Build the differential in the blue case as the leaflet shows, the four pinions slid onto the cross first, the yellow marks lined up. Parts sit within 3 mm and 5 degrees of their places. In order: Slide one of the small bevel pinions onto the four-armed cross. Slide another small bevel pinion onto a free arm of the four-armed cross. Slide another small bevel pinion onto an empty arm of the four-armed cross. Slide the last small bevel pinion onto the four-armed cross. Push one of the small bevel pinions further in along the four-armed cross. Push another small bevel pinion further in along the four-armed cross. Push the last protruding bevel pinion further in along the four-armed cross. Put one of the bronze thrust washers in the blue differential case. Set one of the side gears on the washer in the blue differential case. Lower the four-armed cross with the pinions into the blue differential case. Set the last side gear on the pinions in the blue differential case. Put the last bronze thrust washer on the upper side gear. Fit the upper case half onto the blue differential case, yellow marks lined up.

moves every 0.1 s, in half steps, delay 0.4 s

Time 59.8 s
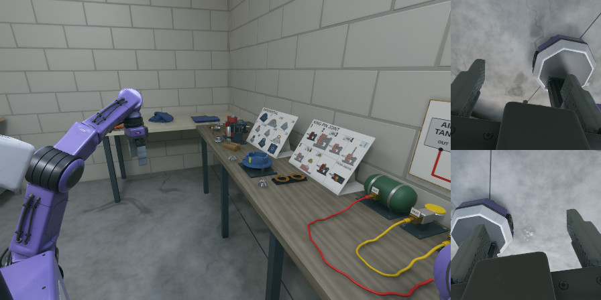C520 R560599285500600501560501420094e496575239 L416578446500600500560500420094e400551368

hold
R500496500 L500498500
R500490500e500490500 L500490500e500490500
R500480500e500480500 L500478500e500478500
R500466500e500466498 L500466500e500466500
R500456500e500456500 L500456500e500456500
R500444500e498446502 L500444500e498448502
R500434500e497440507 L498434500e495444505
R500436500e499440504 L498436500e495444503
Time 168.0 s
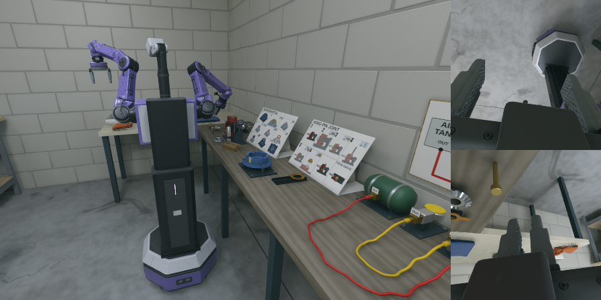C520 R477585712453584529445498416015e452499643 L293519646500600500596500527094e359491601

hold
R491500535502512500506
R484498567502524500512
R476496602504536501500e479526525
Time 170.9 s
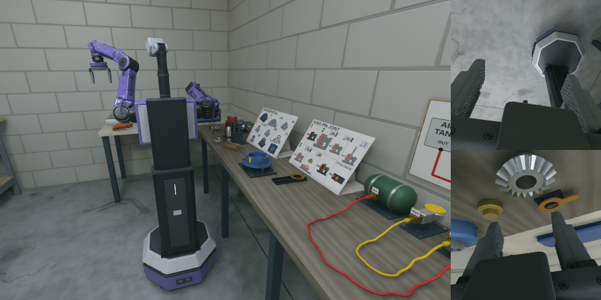C520 R479612769503580560400500506045e442532667 L293518645500600500596500527094e359491602

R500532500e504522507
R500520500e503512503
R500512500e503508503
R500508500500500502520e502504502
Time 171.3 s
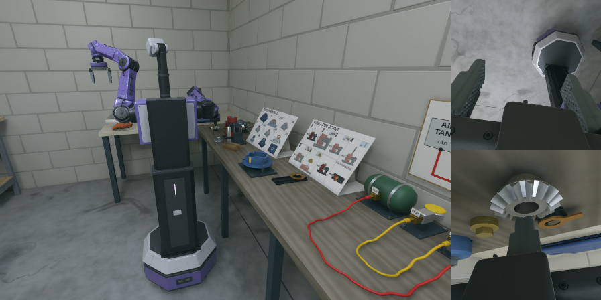C520 R477623772504580560400501506000e444540671 L293518646500600500596500527094e359491602

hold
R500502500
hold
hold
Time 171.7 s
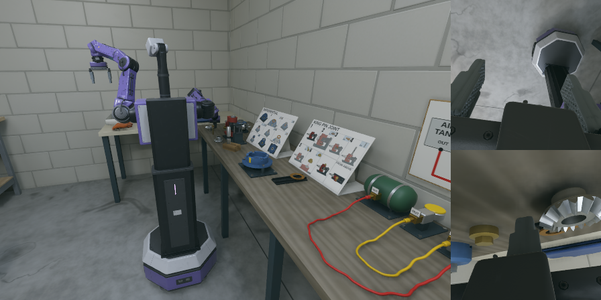C520 R477627772504579561400501506000e445543671 L293518645500600500596500527094e359491602

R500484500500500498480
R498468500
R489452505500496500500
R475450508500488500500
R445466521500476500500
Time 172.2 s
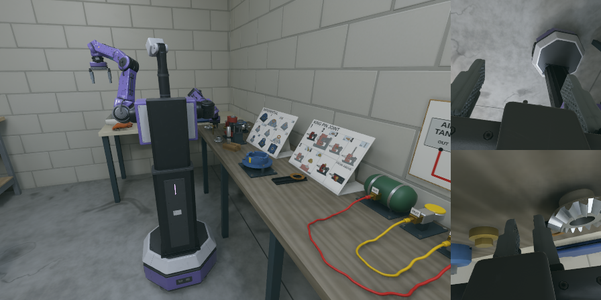C520 R477627772503579561400500506020e445543672 L293518645500600500596500527094e359491602

R419490531498464500500e503512503
R413510532498462500500
R424524527498466500500
R453530517
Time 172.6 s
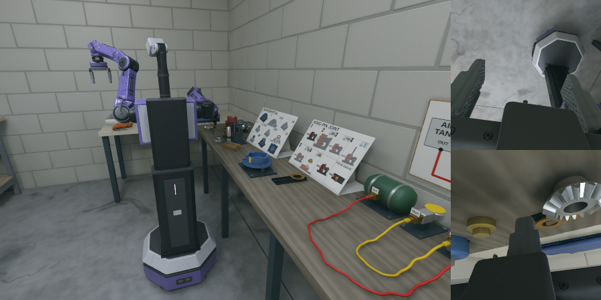C520 R476621772503579561400500503000e444540671 L293518645500600500596500527094e359491602

R475536508
R492530502
R498522500
R500512500
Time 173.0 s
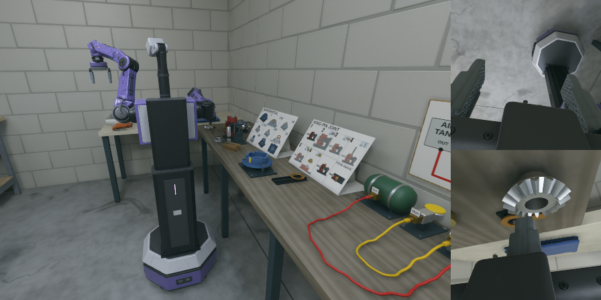C520 R463621777491580559401501484000e445542671 L293518646500600500596500527094e359491602

R500508500500498500520
R500506500
hold
R500506500500500500500
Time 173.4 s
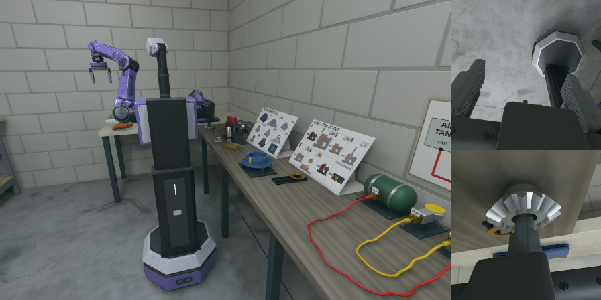C520 R460626778488580559402500480000e446546673 L293518645500600500596500527094e359491602

hold
hold
hold
hold
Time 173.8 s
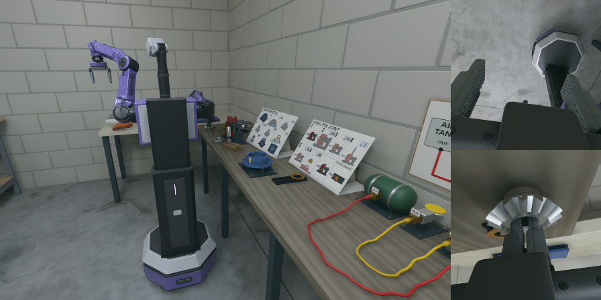C520 R460627778488580559402501479008e447546673 L293518645500600500596500527094e359491602

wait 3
R502474498
R502440491500496500500e491456488
R508398473500484500500e493420477
R514372452500472500500e501396469
R518362434500462502500e512386462
R519362428500458502500e519388457
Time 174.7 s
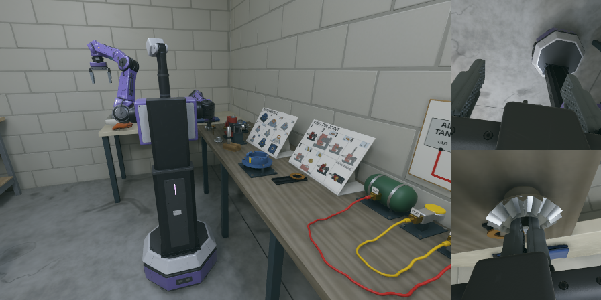C520 R460626778488580559402501479008e446546673 L293518646500600500596500527094e359491602

R521364428502456502500e526394453
R522366427502456500500e530402450
R522364425500456500500e534410449
R524364423500454500500e538418448
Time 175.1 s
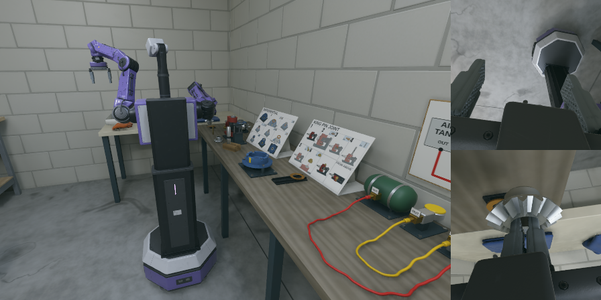C520 R462607770479580556406500465008e446532669 L292518645500600500596500527094e358491602

R525368420500454500500e541426448
R527378418500456500500e543432447
R531392409500456500500e543438445
R533408400500456500500e542442443
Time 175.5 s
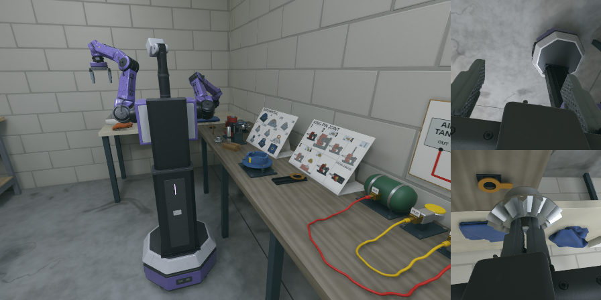C520 R466586759466580549418500443008e450515661 L293518646500600500596500527094e358491602

R538428387500456502500e542448441
R542446378500456502500e540452440
R546466369500454502500e537456438
R551480361500454502500e535460439
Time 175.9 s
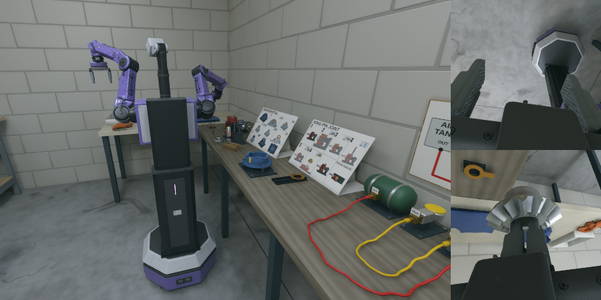C520 R470567745455580539435500424008e457504652 L293518646500600500596500527094e358491602

R551490355500454500500e530466442
R553494353500456500500e512476452
R552494351500456500500e489488470
R554494350500456502500e476496485
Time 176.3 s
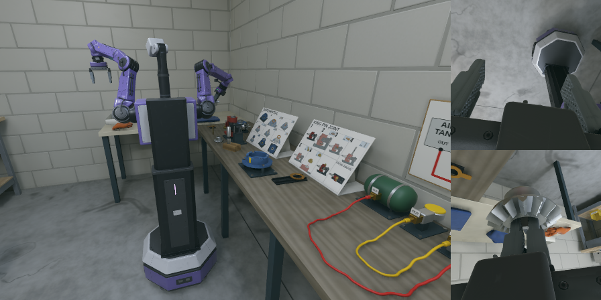C520 R477560726446580527456500410008e463496643 L293518646500600500596500527094e358491602

R553494353500454502500e474500496
R555496352500454500500e483500496
R555496352500454500500e491496490
R557496352500456500500e493498495
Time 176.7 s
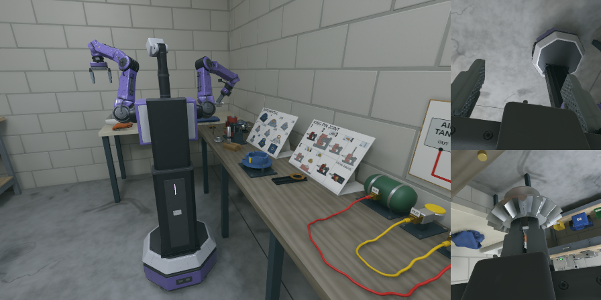C520 R486559702441580513479500402008e466491635 L293518646500600500596500527094e358491602

R556494350500456500500e493502504
R556494350500456500500e494504508
R555494352500454500500e501502504
R555496352498454500500e506500501
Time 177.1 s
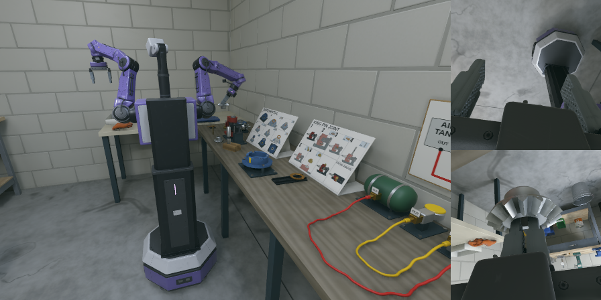C520 R495559678440580498504501400008e462491634 L293518646500600500596500527094e358491602

R557496352498454500500e505506515
R557496352498456500500e506512527
R557496352498456502500e511508520
R557496354498456500500e516506517
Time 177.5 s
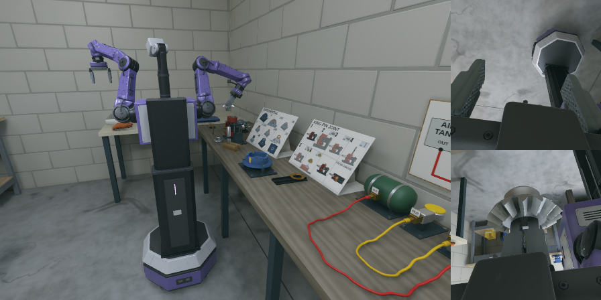C520 R505559655443580484529501404008e461491634 L293518646500600500596500527094e359491602

R557496352500454500500e522502507
R559496351500454500500e524502507
R557496354500454500500e529500502
R558498356498454500500e534500505
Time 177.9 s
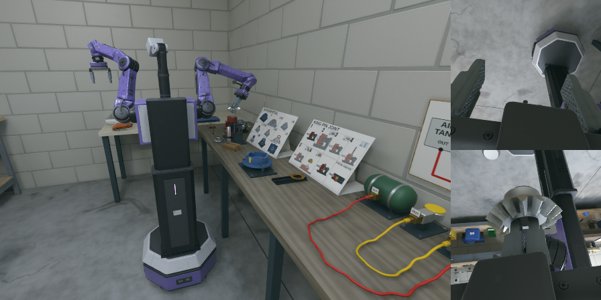C520 R515559631448580470551501414008e462492637 L293518646500600500596500527094e359491602

R556504358498454500500e538502506
R557514362498454500500e543500499
R554530369498454500500e548500495
R552544375498454500500e554502494
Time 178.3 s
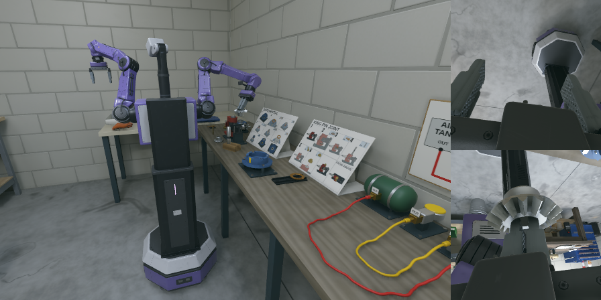C520 R525559607457580458571501430008e467493638 L293518645500600500596500527094e358491602

R550562384498454500500e562508500
R547576391498454498500e567508495
R546588395500454498500e577514495
R545596400500454500500e587520495
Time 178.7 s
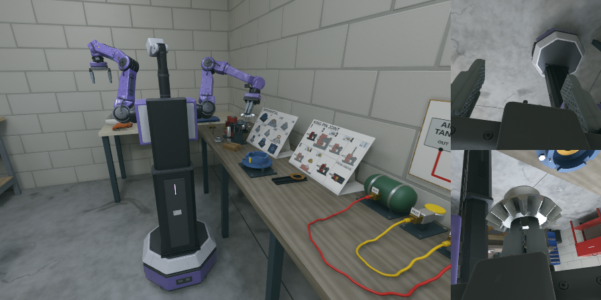C520 R534563585469580449586501449008e474493637 L293518645500600500596500527094e358491602

R543600402500456500500e596528490
R542600406498456500500e601534483
R535586418498462498500e587530478
R529566436498470498500e569526478
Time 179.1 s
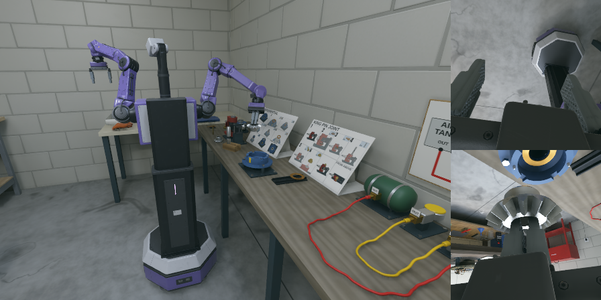C520 R542577567483580443596501472008e485494637 L293518646500600500596500527094e358491602

R516538462500480498500e542518484
Re519510494
R501500494
hold
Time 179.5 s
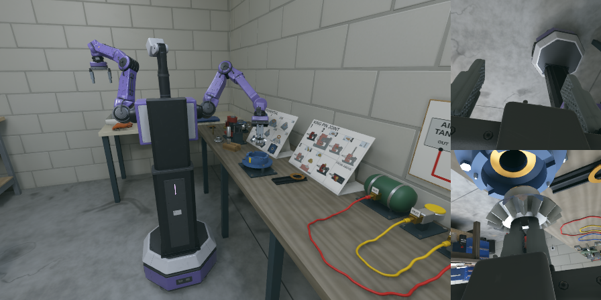C520 R549593552496580440600501495008e502499634 L293518645500600500596500527094e358491602

hold
hold
hold
hold
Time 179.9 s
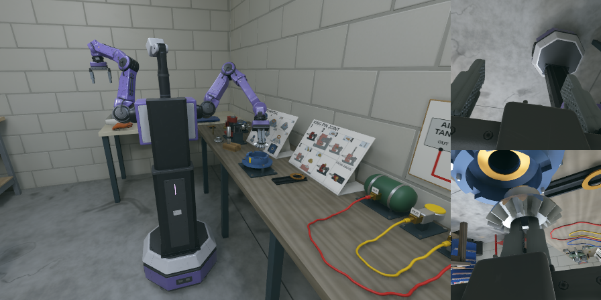C520 R551597549501580440600500502008e507501632 L293518645500600500596500527094e358491602

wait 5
R487526497498502500500
R475554491
R469580491498502502500
R473584492
R483570496
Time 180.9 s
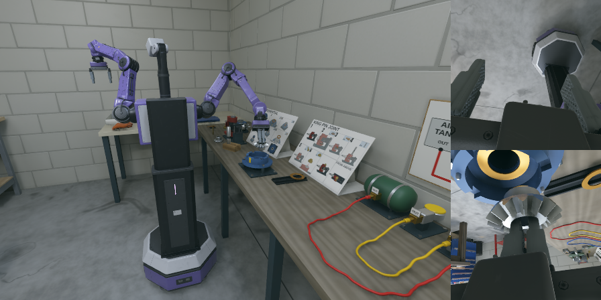C520 R551597549501580440600500502008e507501632 L293518645500600500596500527094e358491602

R489550498
R494536499
R496530501
R498526500
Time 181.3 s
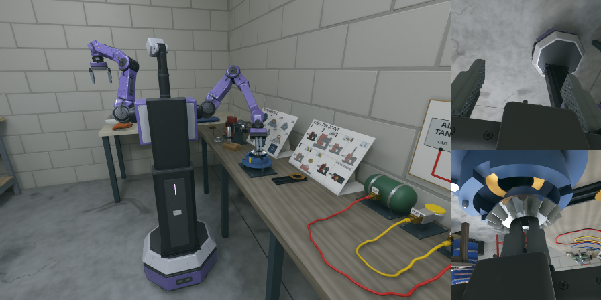C520 R547609547500580439600501501008e514506632 L293518645500600500596500527094e358491602

R502520500
hold
hold
hold
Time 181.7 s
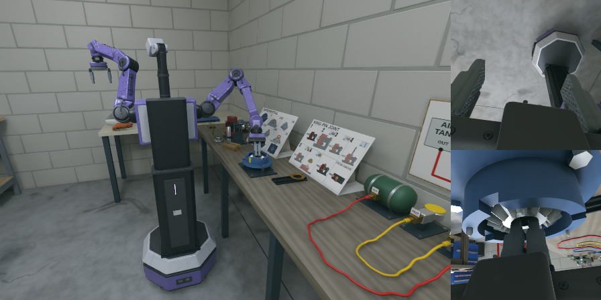C520 R545616547500580439600501501008e519510631 L292519646500600500596500527094e358491602

hold
R500500500
hold
hold
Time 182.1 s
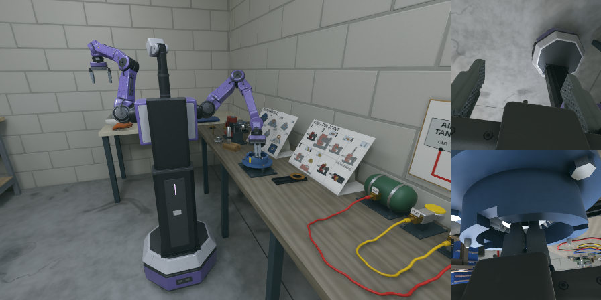C520 R546618547499580439600501501008e521512631 L293518646500600500596500527094e358491602

hold
R500498500500500500495
R500496500
hold
R500494500
R498482500
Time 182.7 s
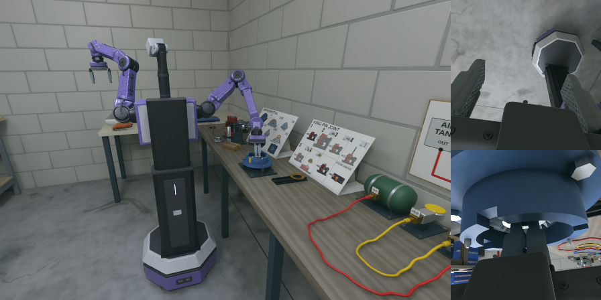C520 R546618547499579439600501501008e521512631 L293518645500600500596500527094e358491602

R498464500
R499430504500502500500
R498400511502506500507
R495384532506516499500
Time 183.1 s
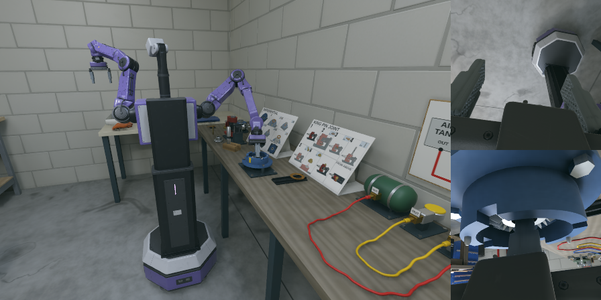C520 R546617547499580439600501501000e521512631 L293518645500600500596500527094e358491602

R494382555508526500507
R493388576512534499500
R494396590512538499504
R494410602514540497500
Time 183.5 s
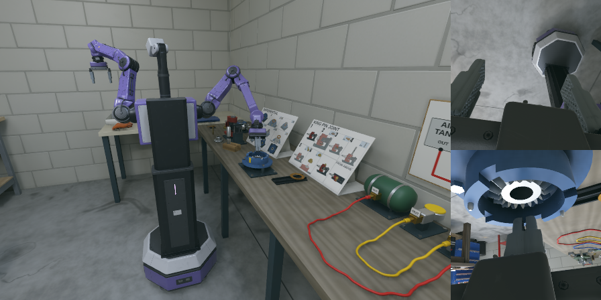C520 R546606548499580440600501499004e514506632 L293518645500600500596500527094e359491602

R496428610514542497504e441498538
R495450622514542497500
R495470632514542497504
R495486641513542495500
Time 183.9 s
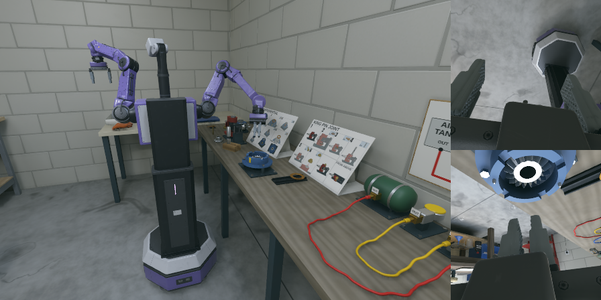C520 R545587560489583446598500481013e498498636 L293518645500600500596500527094e359491602

R496496646513542495504
R497500648513542493500
R497502648513542493504e473510525
R497502648513542493500e474510522
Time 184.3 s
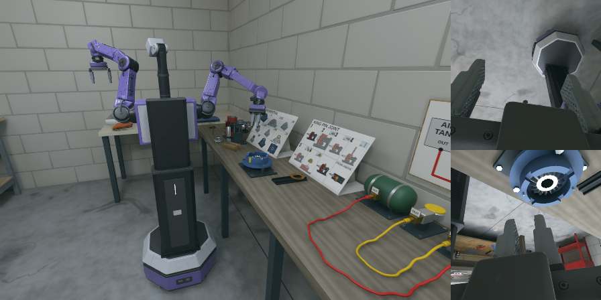C520 R544579580480587456591500459021e488498642 L293518645500600500596500527094e358492602

R499502650512542491505e478508519
R499504650510542491500e479506515
R499504650510542490504e478506513
R499502650510542490500e480508513
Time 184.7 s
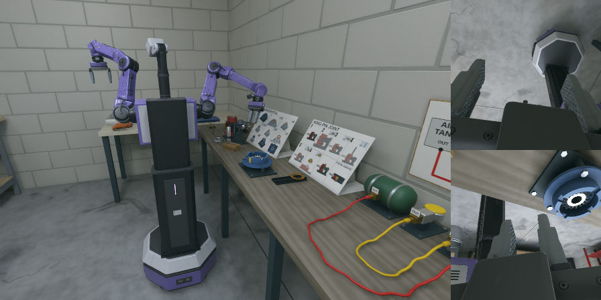C520 R543579604475591467579500439029e482499647 L293518645500600500596500527094e358492602

R499502650510542490504e482508512
R499502650510542490500e486510511
R501502649509542488504e487510513
R501502649508542488500e489514517
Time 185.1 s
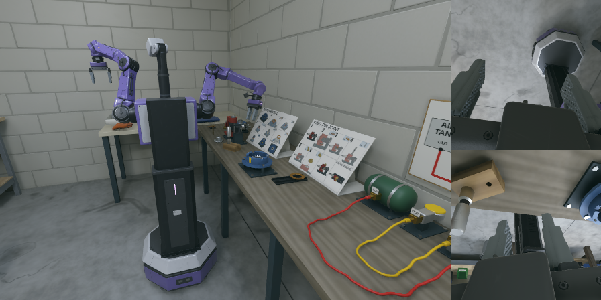C520 R542579628474594478563499422038e478501650 L293518645500600500596500527094e359491602

R501502649507542486505e492516520
R501504649505542487500e495520522
R501504649505542487504e497522523
R501502649505542487500e502528526
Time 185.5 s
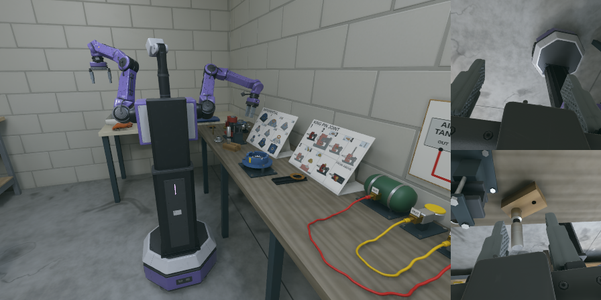C520 R542579653476596488543499410046e475502652 L293518645500600500596500527094e358491602

R501502648505542487504e505532530
R503502647503542487500e509536533
R503502647503542487504e516540533
R503502647501542485500e522546534
